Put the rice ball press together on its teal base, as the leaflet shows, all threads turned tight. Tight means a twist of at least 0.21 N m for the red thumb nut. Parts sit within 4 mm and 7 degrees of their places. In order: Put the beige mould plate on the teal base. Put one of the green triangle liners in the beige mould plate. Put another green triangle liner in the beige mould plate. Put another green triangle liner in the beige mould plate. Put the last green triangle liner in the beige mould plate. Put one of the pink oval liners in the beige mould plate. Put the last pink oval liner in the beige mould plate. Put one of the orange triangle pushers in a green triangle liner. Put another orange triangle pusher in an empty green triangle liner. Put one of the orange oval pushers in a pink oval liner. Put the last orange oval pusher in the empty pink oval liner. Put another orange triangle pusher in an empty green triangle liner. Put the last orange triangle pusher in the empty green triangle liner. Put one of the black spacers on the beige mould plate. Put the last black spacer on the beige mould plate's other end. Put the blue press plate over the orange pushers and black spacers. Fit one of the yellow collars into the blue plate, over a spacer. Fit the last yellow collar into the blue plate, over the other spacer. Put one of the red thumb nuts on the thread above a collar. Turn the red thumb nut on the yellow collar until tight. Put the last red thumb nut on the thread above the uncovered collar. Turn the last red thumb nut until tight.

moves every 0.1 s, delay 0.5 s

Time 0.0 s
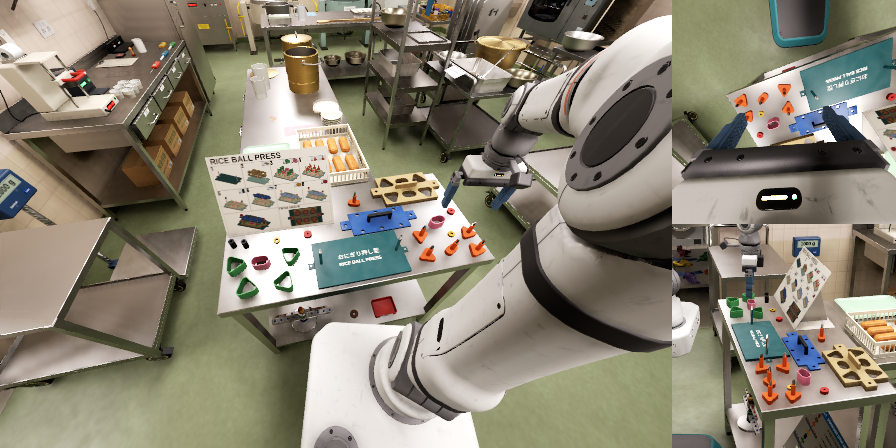C551 R583604352500600499400500504110e544513273

hold
R500502504500502500500
R500507511500504500500
R499514524500509500500
R499522538500514500500
R499528548500518500500
R499531552500519500500
R499531552501520500500
R499531552501520500500
R499531553501520500500
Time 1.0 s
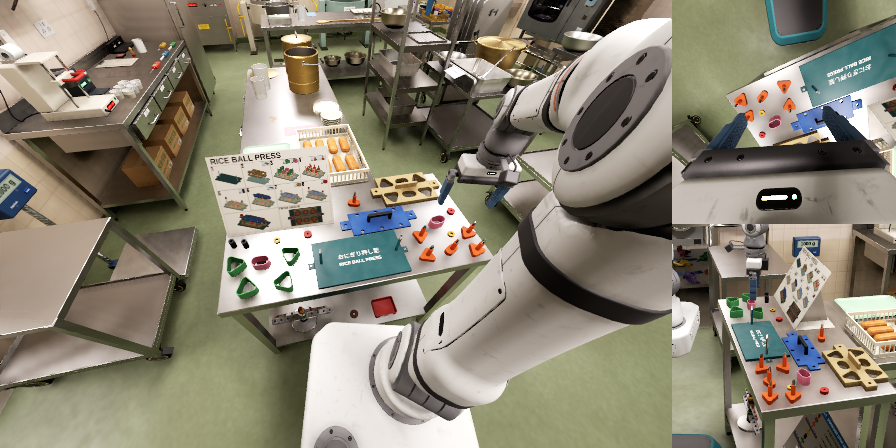C551 R583607358500600499401500513110e546513278

R499531553501520500500
R499531553501520500500
R499531553501520500500
R499531553501520500500
R499531553501520500500
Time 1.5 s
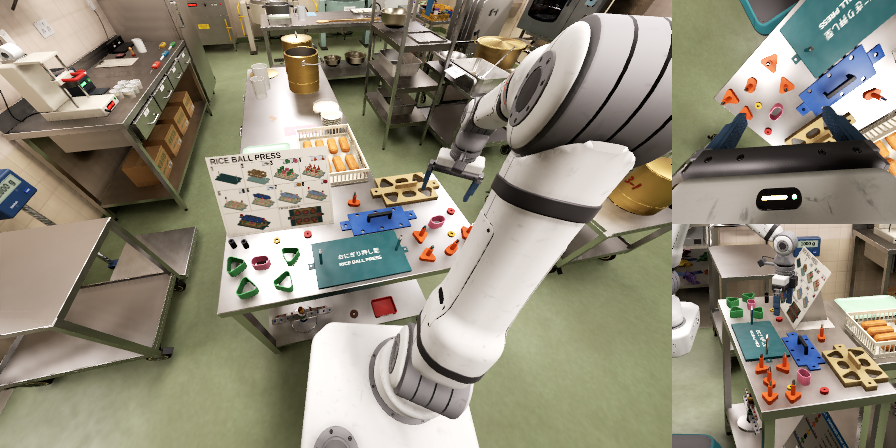C551 R582623383500600499411500545110e554519303

R499530553501520500500
R499530553501520500500
R499531553501520500500
R499531552501520500500
R499530552501519500500
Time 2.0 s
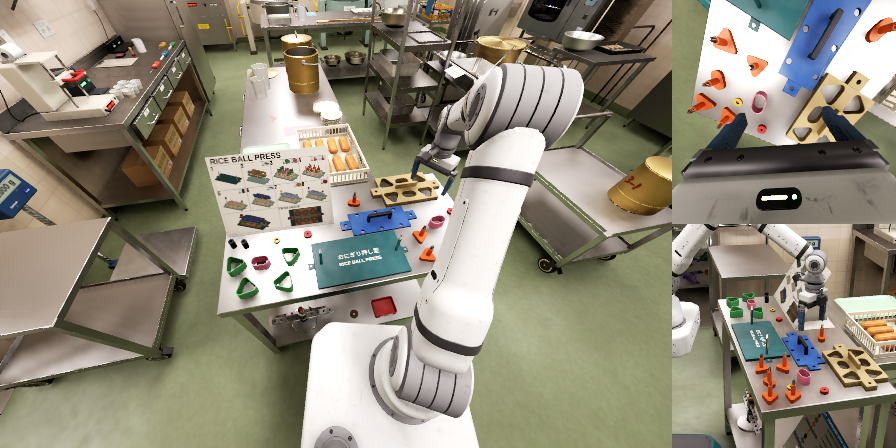C551 R581638409500600499431501573110e559534328

R499529551501518500500
R499524542501516500500
R500517530501512500500
R500508516501507500500
R500503507
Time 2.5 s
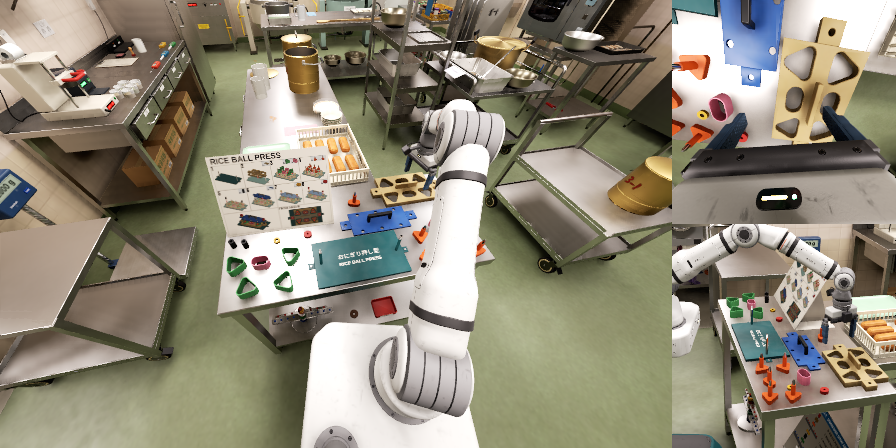C551 R580655438500600499463501593110e561563353

R500500501501500500500
hold
hold
R500507499500500500460
R500516498500500500460
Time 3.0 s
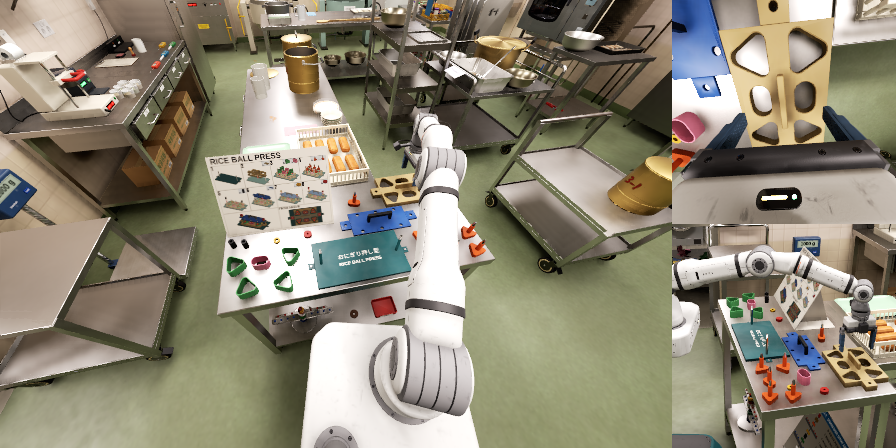C551 R579664451500600499480500598110e561585362

R500527497499500500460
R500531498
R500527499500500500460
R500518500500499500460
R500507500500499500460
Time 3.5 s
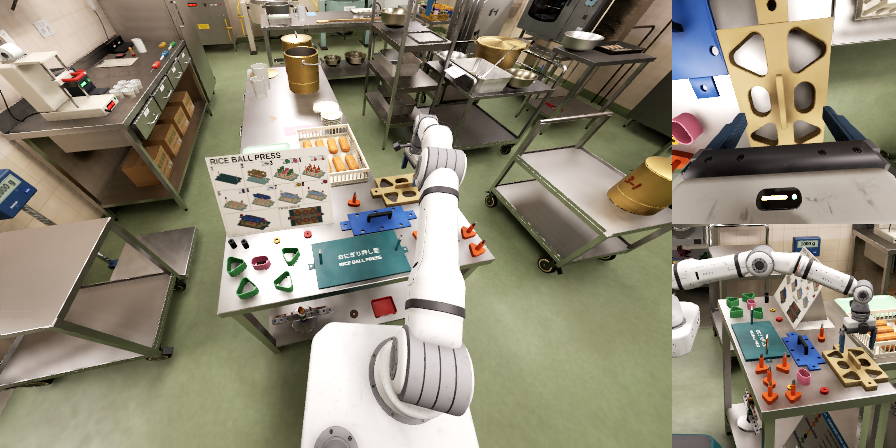C551 R579666451500600500480500598110e562584362

R500503500500500500466
hold
hold
hold
hold
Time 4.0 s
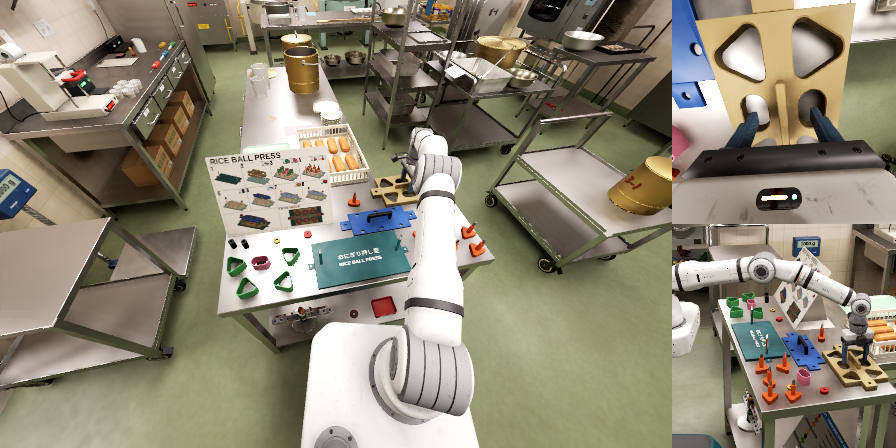C551 R579677450500600499479501598065e562590364

R500499499500500500460
hold
hold
R500500500
hold
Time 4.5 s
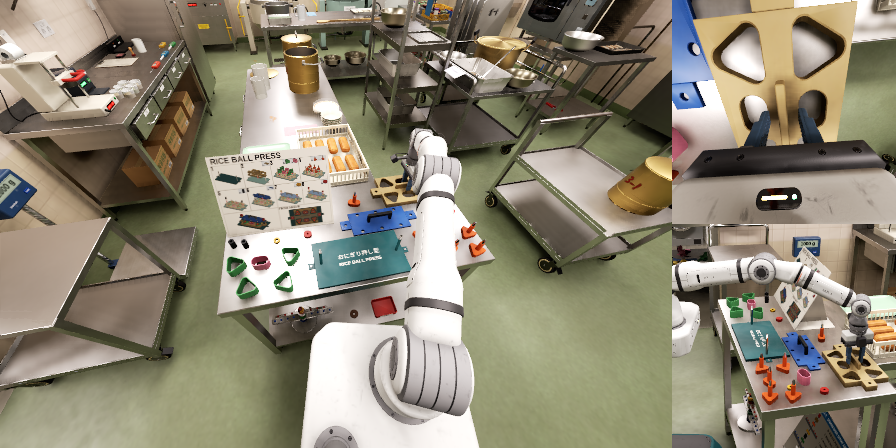C551 R579677450500600499479501598040e562590363

hold
hold
hold
hold
R499496499
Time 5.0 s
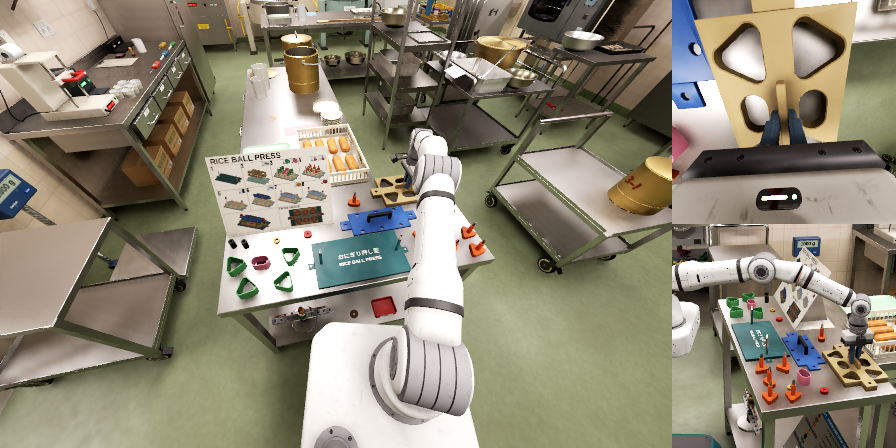C551 R579677450500600499479501598012e562590363

R498490497
R495479490
R491469481
R485464469
R481467460
R478472454
R477477451
R476481450
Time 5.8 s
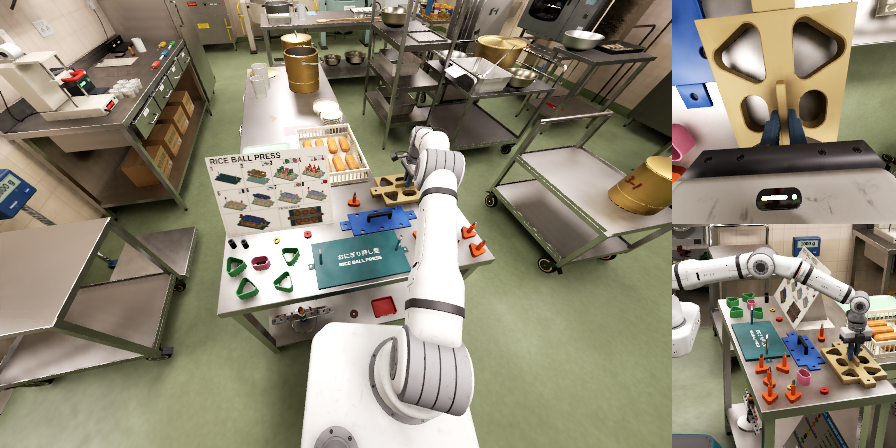C551 R578671446500600499479500598012e561580360

R476482450
R476483450
R476483451
R476483450
R476484451
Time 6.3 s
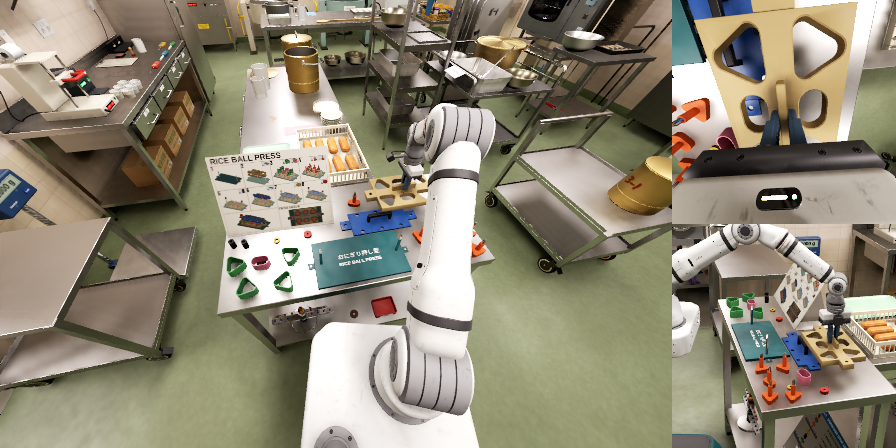C551 R568660427500600500479500598012e556556349

R476485450
R476487450
R475489449
R475491449
R476493451
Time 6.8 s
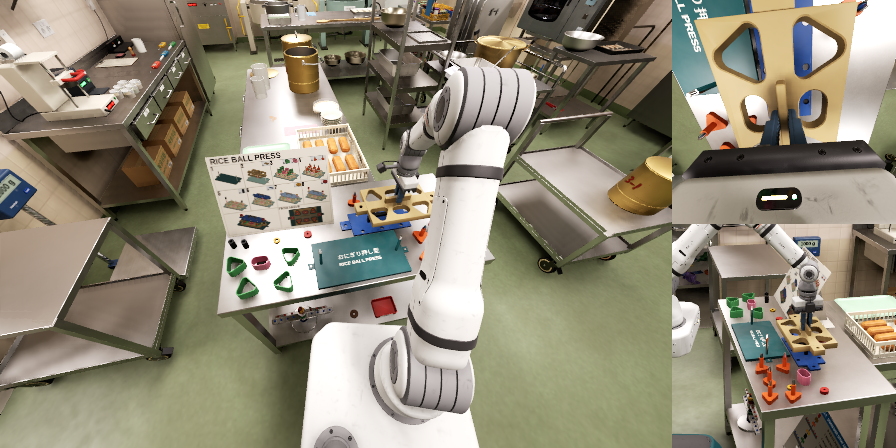C551 R556651400500600500479500598012e548533328

R478494456
R484495466
R489495477
R495497489
hold
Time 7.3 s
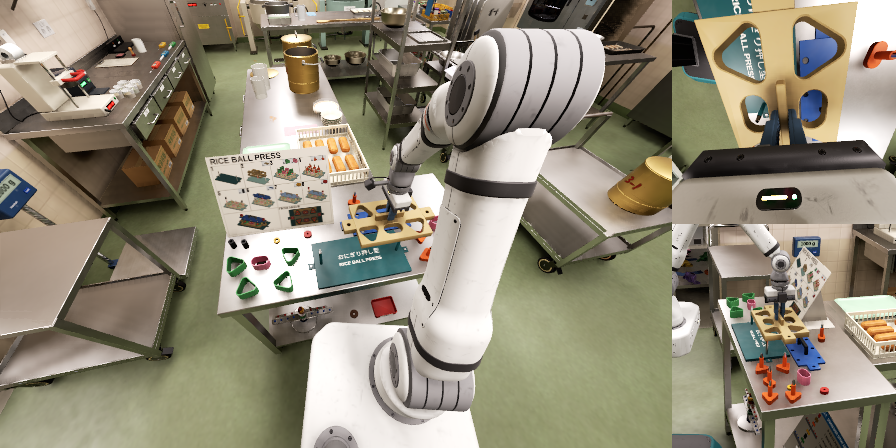C551 R545647377500600500479500598012e543523313

hold
hold
hold
R493498498
R483498496
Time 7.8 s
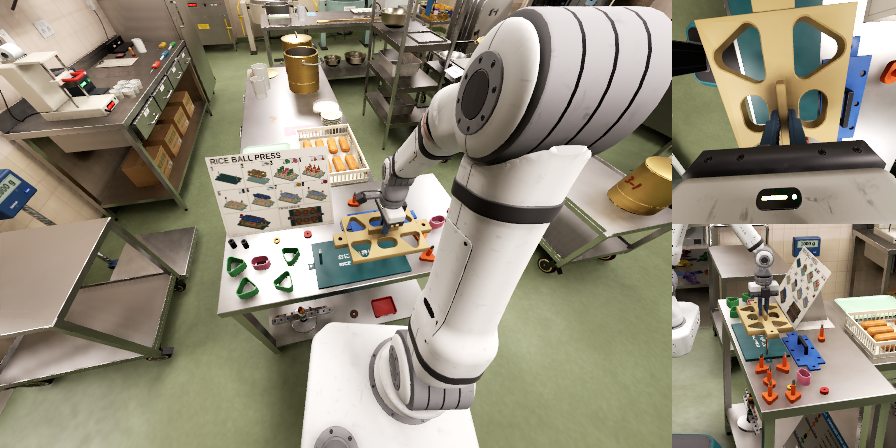C551 R539646364500600499479501598012e540518301

R470499493
R462501491
R467506492
R477510494
R489512497
R496511499
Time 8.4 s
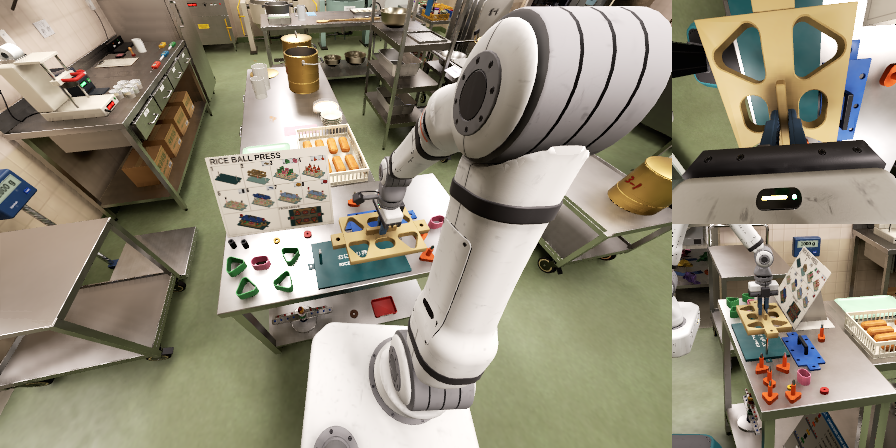C551 R534646363500600499479501598012e538518301

R500508499
R501505500
hold
hold
hold
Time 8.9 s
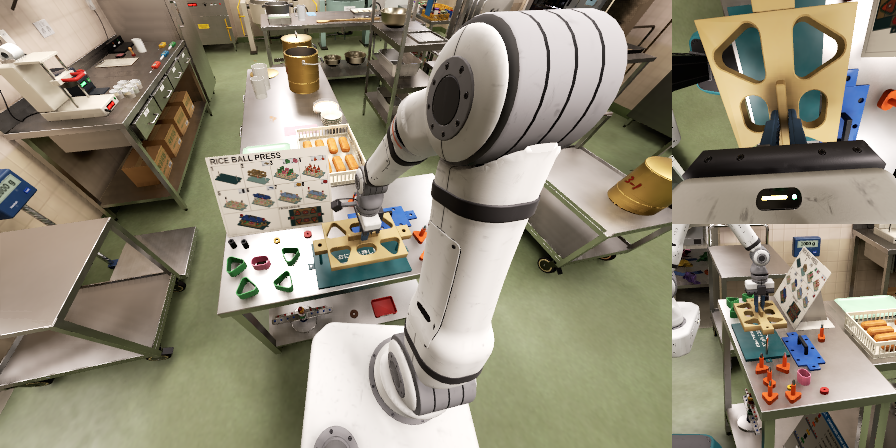C551 R522651360500600499479501598012e534519304

R500507499
R500517499
R500528500
R500531501
R500533500
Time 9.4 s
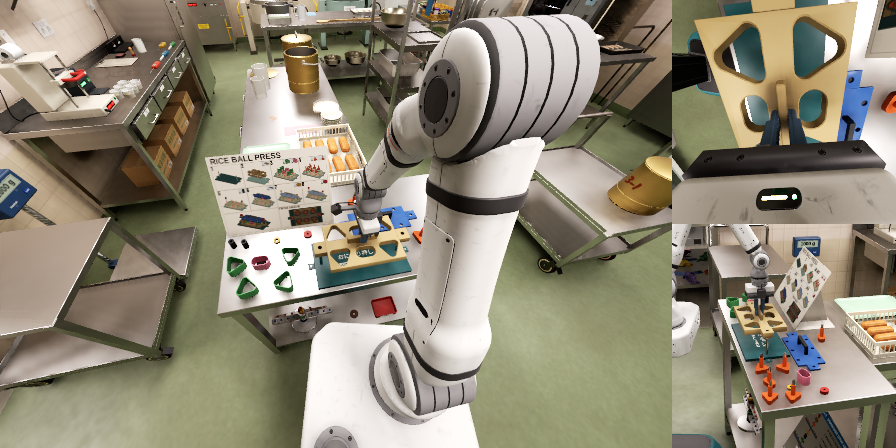C551 R523653360500600499479501598012e534520305

R500531499
R500523499
R500514499
R500505500
hold
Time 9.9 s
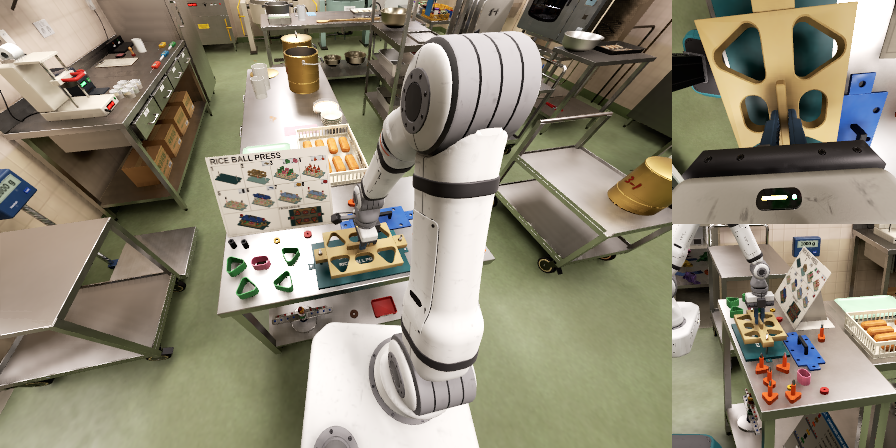C551 R523665360500600499479501598012e532524314

hold
R500501500500500500540
R500500500500500500540
R500499500500500500540
R500498500501500500540
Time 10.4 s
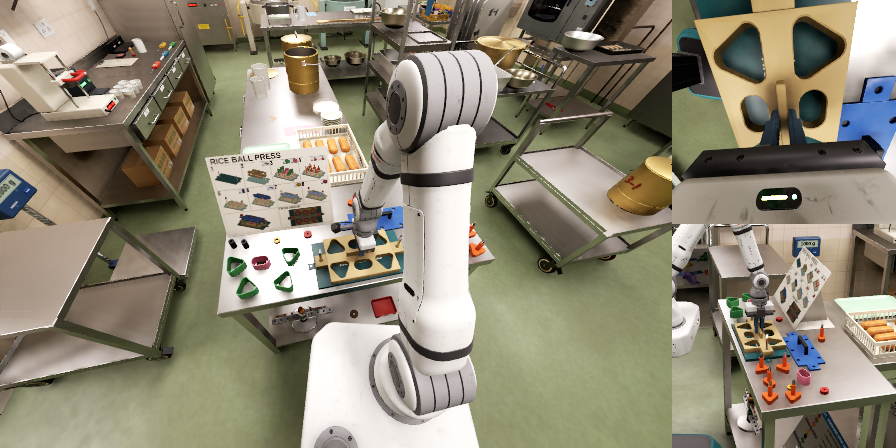C551 R523674360500600499479501598012e530530323

R500495500501500500540
R497491499500499500500
R489484499500496500500
R478479500500492500500
R465478500500487500500
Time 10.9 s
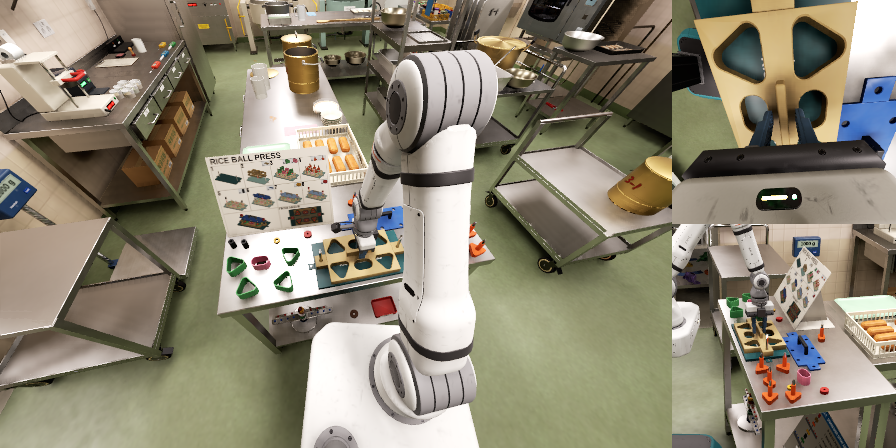C551 R522673360500600499479501598036e530530323

R457479500499483500500
R452481500499481500500
R451481501500481500500
R450483500500481500500
R451485500500481501500
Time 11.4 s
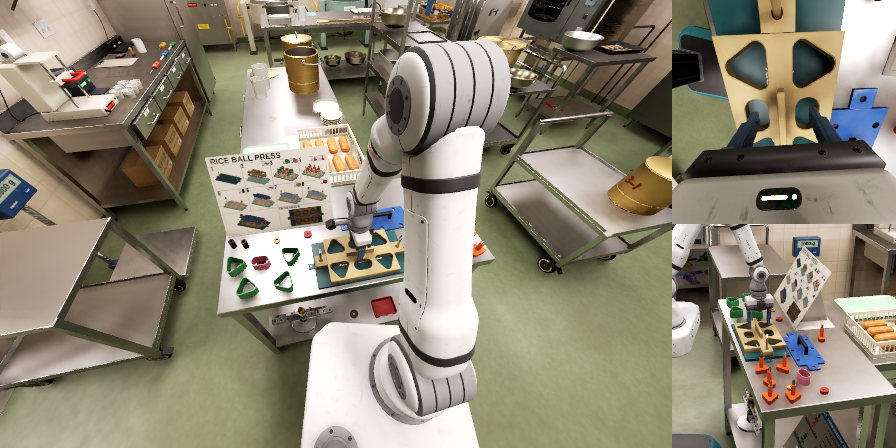C551 R515666360500600500470500595071e527526316

R451491500500481501500
R452498501500481501500
R452508501500482500500
R455518501500483500500
R458527500500484500500
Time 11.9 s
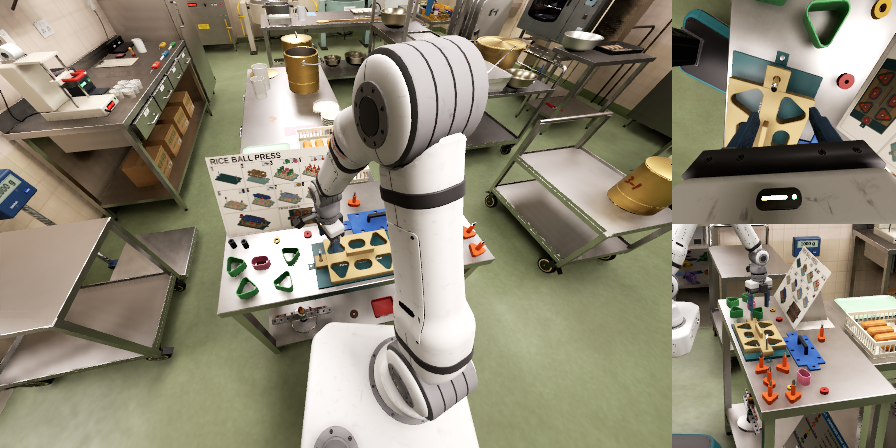C551 R490657360501600500440501580071e518525310

R463530500500486501500
R472525500500489501500
R482516501500493501500
R491507500
R497502500500499500500
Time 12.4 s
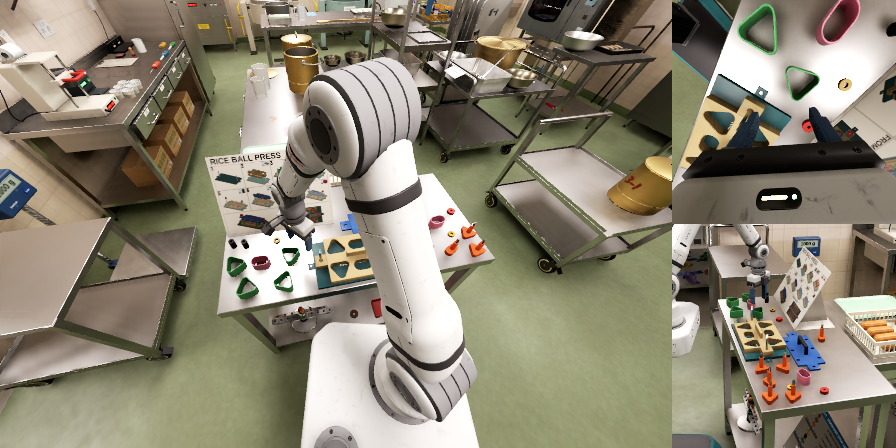C551 R467662360501600500419501558071e505531314

hold
hold
hold
R501508500
R502516500
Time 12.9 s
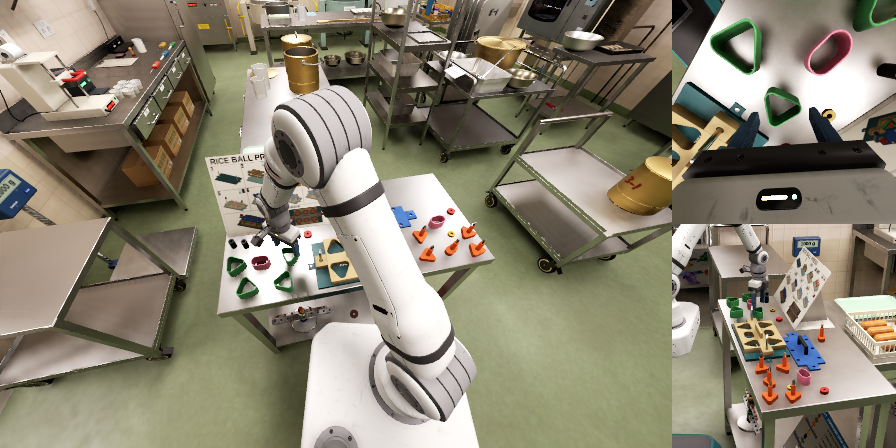C551 R459670360500600500413500549071e497537318

R502519500
R501516501
R500509500
hold
hold
hold
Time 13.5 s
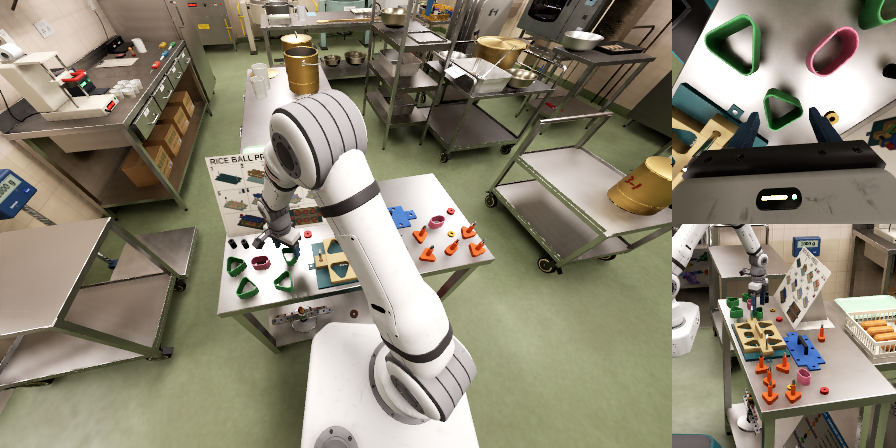C551 R459675360500600500413501549071e496540320

R500499500500500500483
R500500500
hold
hold
hold
hold
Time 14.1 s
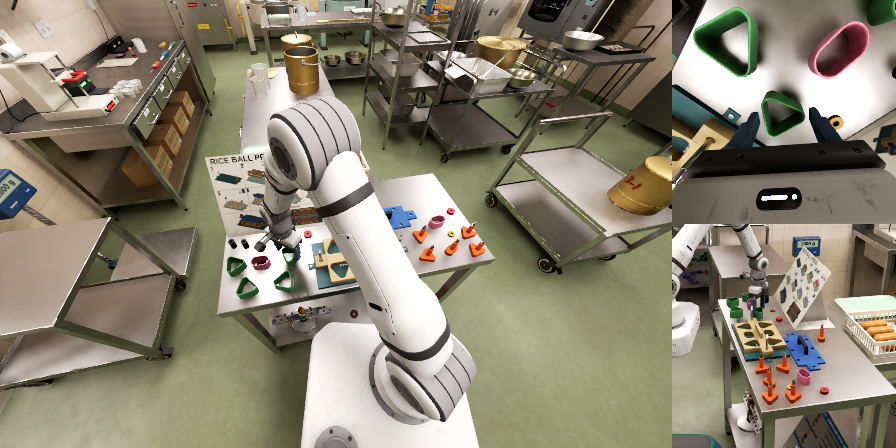C551 R459677361500600500413500549068e495541321

R500499500
R501494500
R503487499500499500500
R510475496
R518465493500498500500
R527457491500497500500
R534455489500496500500
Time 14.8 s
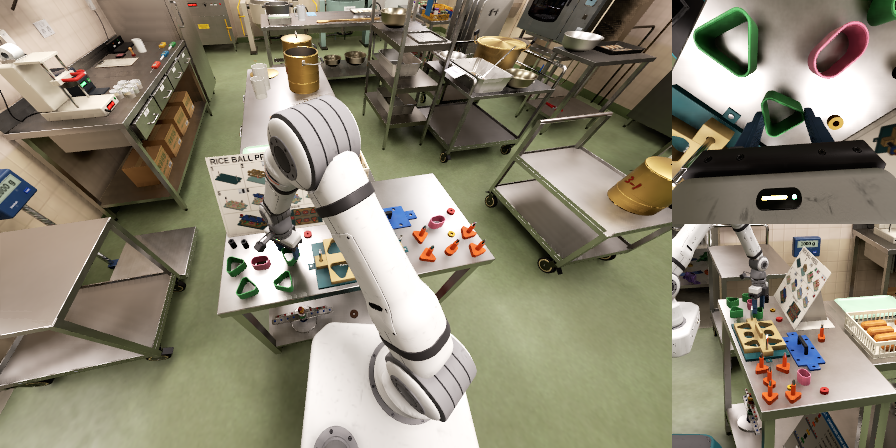C551 R459676360500600500413501549057e495541321

R538457487500495500500
R541463486500495500500
R546474485500494499500
R550487484500494499500
R549503483499494499500
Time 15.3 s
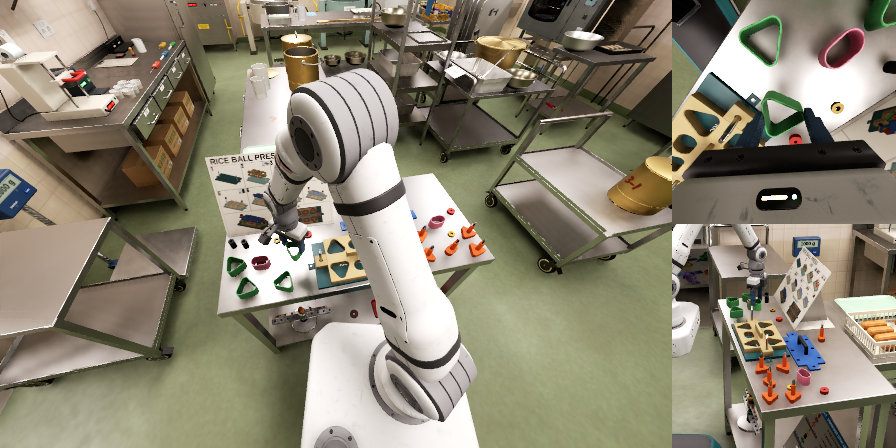C551 R469659357500600500411500545057e507529311

R545517485499495500500
R535532489500496500500
R525541492500497499500
R515537495500498499500
R508526498
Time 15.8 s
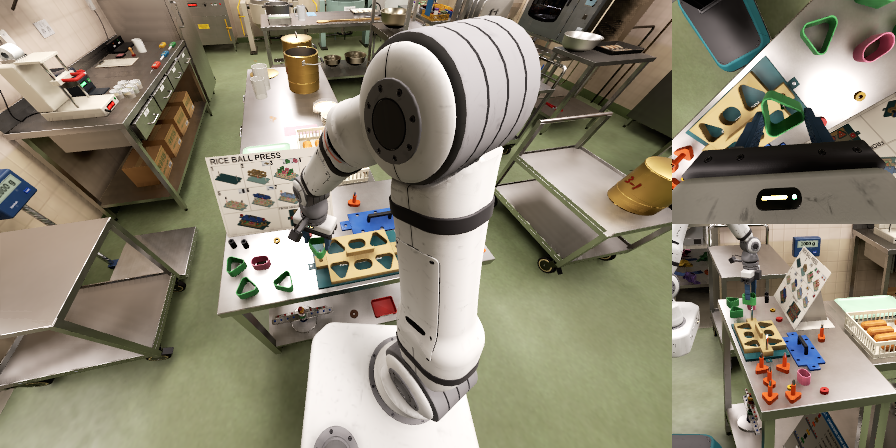C551 R492649350500600500407500536057e523519298

R504512499
hold
R500500500
hold
hold
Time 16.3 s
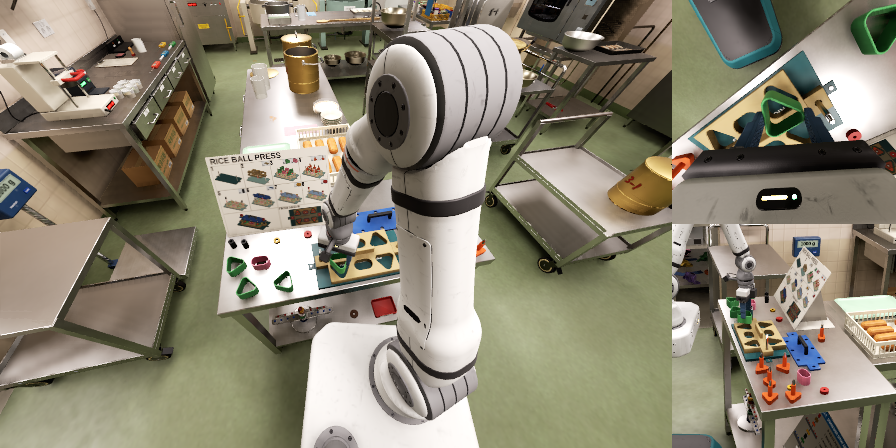C551 R504665346500600500405500531057e523523308

R499502500
R499506500
R499509500
R500511500
R500513500
R500515500
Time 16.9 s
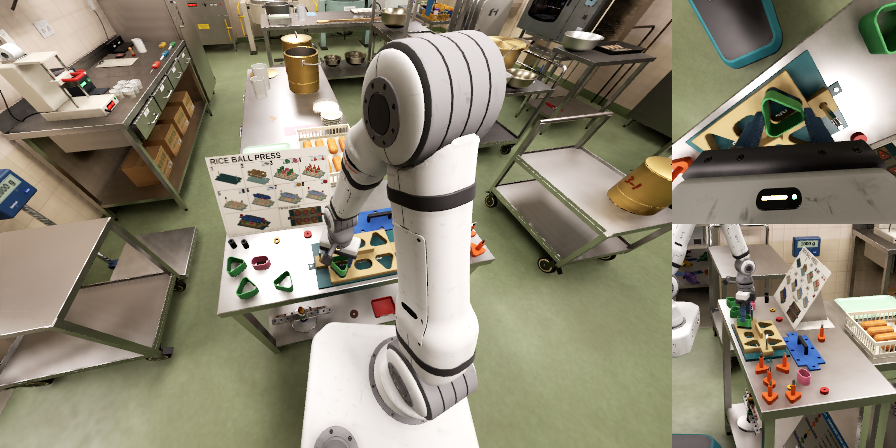C551 R504666346500600500405500531057e522523309

R500513500
R500509500
hold
R500502500
hold
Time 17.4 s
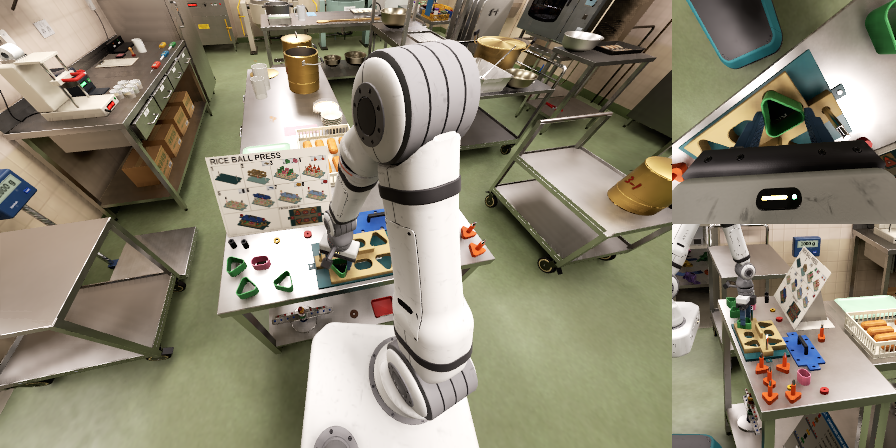C551 R504672346500600500405500531057e519527315

hold
R500501500500500500514
R500500500
hold
R500499500
R500495500
R500488500
R498476499500499500500
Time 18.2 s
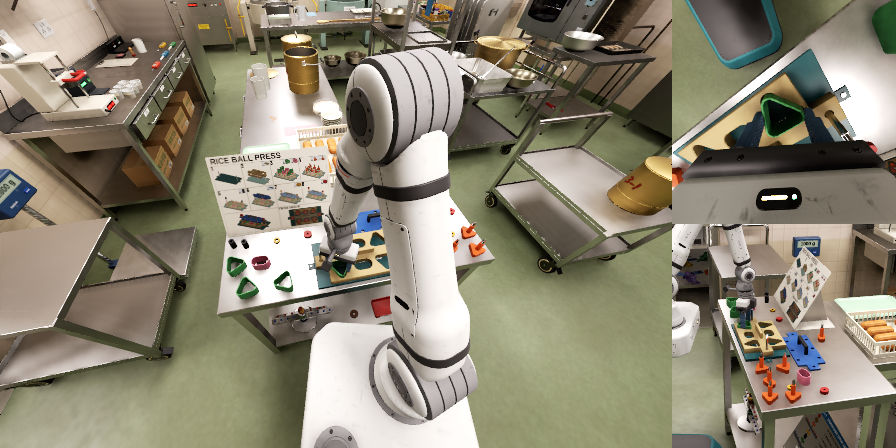C551 R504674346500600500405500531057e518528316

R495466498500498500500
R488463496500495500500
R480469494500492500500
R468484492500488500500
R459499489500485500500
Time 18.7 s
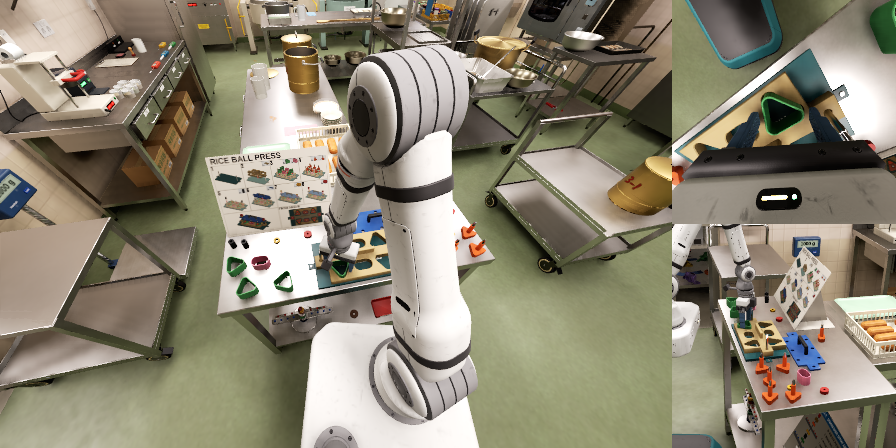C551 R504671346500600500405500531071e520525312

R453511488499483500500
R451516487499482500500
R451518487500481500500
R451518487500481500500
R452517488500482501500
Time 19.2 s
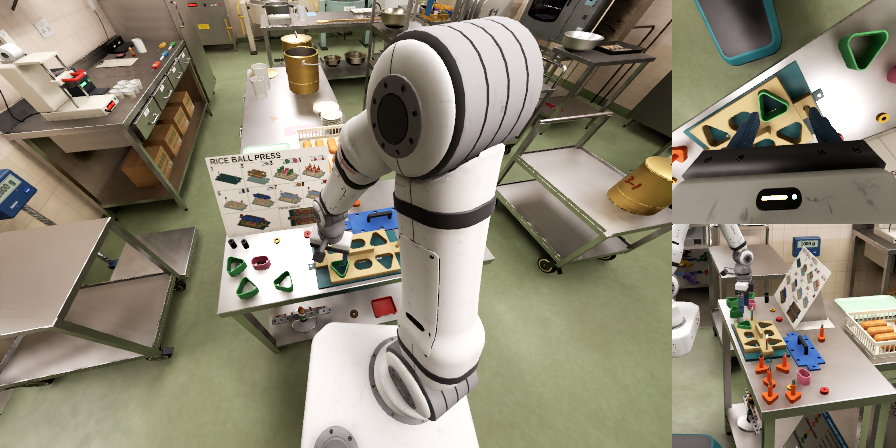C551 R494657343500600500402500518071e519520301

R456515489500484501500
R467511492500488501500
R479507494500492500500
R490504497
hold
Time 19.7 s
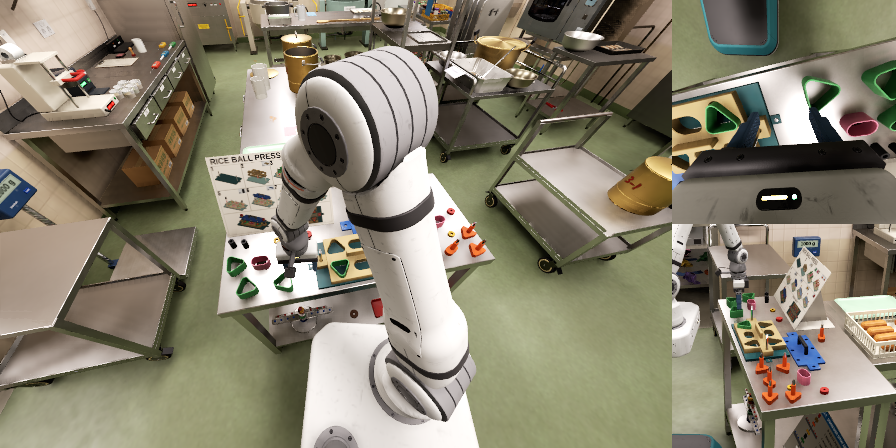C551 R470665337501600500401501487071e503527304

R500500500500500501500
hold
hold
hold
R500508501
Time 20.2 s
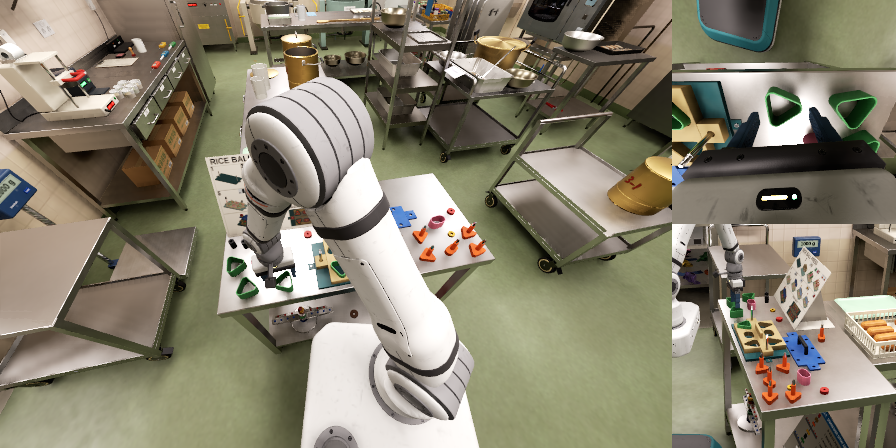C551 R458670333501600500404501471071e495531304

R501516501500499500500
R501519501
R500516500
R500509499
hold
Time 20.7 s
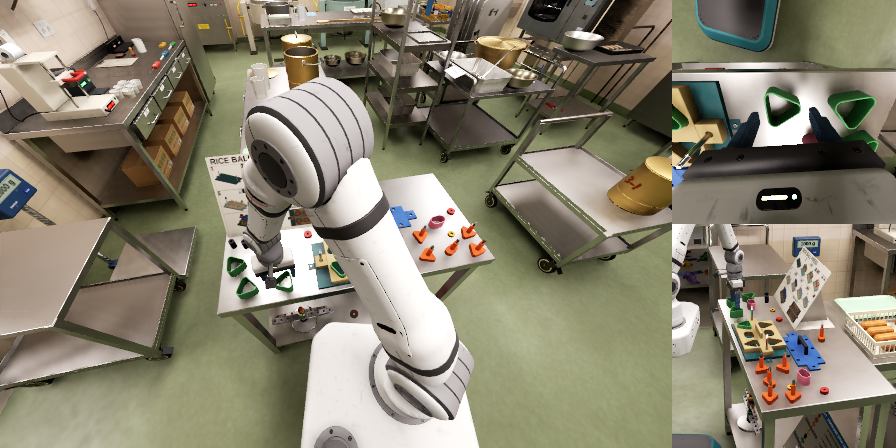C551 R458670334500600500404500471071e496531304

R500500500
hold
hold
R500500500500500500483
hold
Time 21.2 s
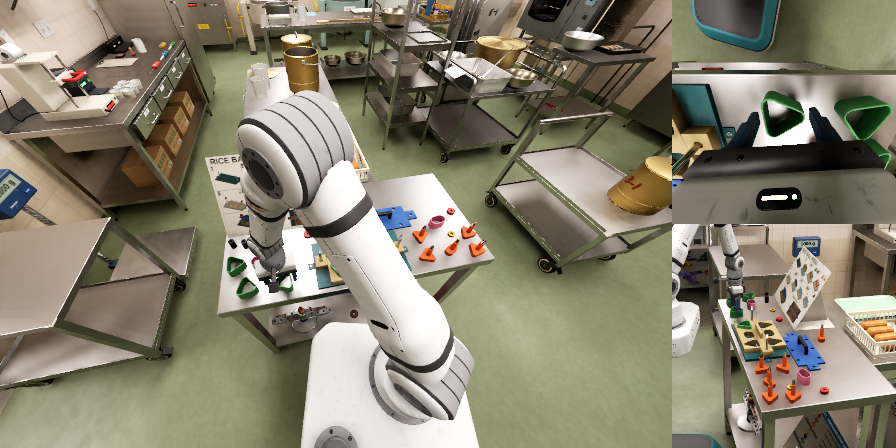C551 R458677334500600500404500471071e491535308

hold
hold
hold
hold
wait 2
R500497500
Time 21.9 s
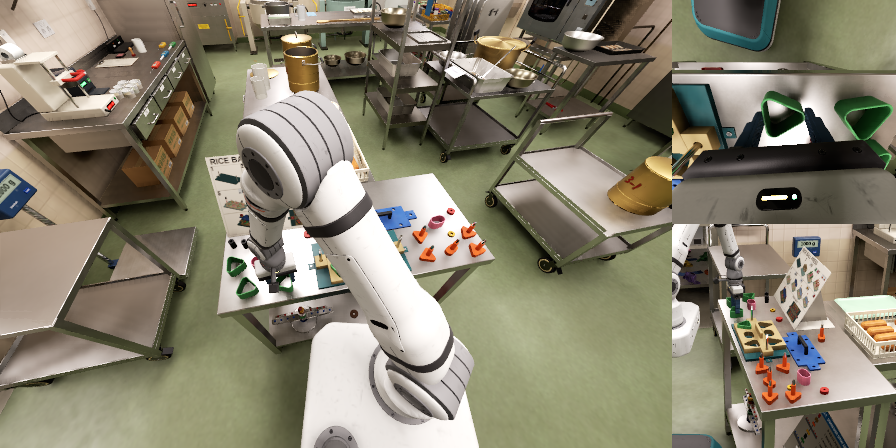C551 R458677334500600500404500471057e491535308

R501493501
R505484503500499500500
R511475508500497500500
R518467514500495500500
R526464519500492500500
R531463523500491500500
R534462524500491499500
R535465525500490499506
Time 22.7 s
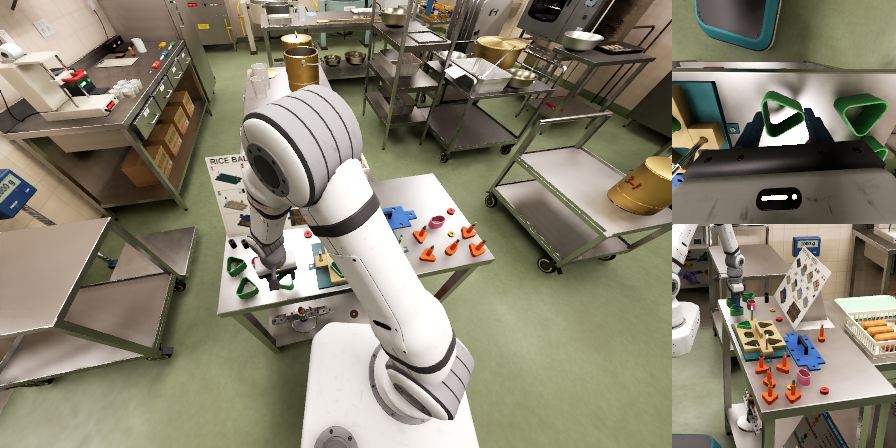C551 R460671335500600500405500469057e496531306

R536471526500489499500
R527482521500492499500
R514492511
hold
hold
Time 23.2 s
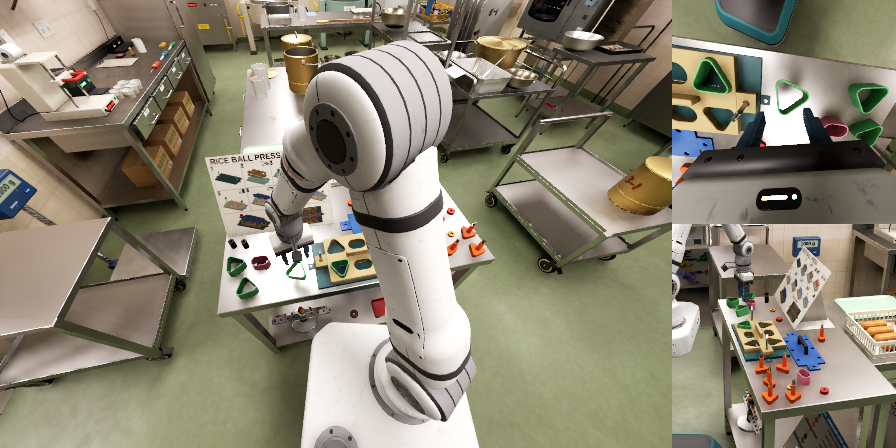C551 R474653346500600500411500455054e513522301

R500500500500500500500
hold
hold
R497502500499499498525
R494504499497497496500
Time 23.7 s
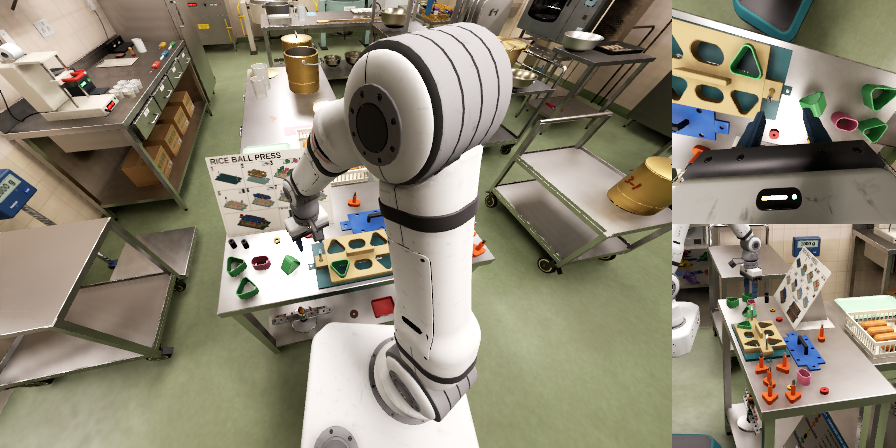C551 R482648352500600500414500449054e518521301

R489509499493494492500
R486512499490492489500
R483515499488491487500
R482515500488491487500
R482515499487490487500
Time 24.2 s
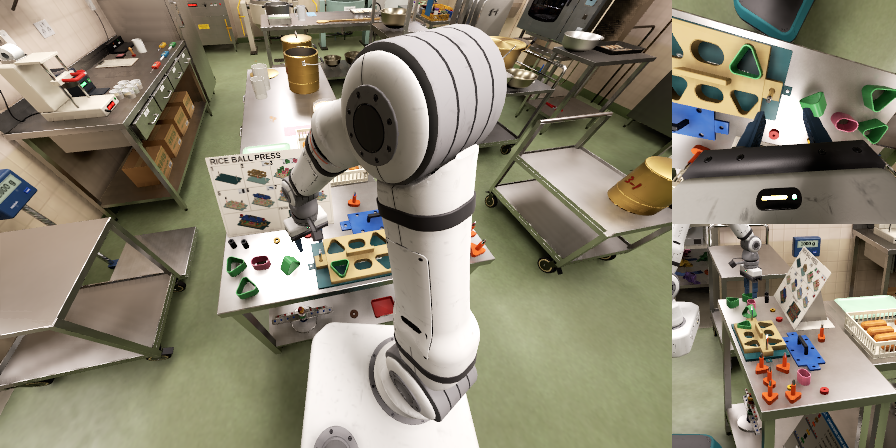C551 R480649352503600498415501447054e516522302

R482514499487490488500
R482514499486491488500
R482513499486492489500
R482513499485492489500
R483512499486492490500
